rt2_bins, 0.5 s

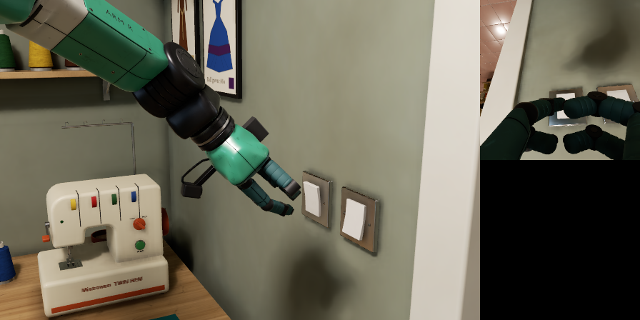R 324 536 1282, 51 43 -74, -63 78 2, 0, tips 0 0 147, 18 11 108, -18 11 108, -18 -11 108. Camera 494 -124 1505, -33 92 -22, 94 34 0

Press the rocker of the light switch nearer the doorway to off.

0 125 125 129 127 130 125 255 129 125 129 128 129 131 128 128 131 128 128 131
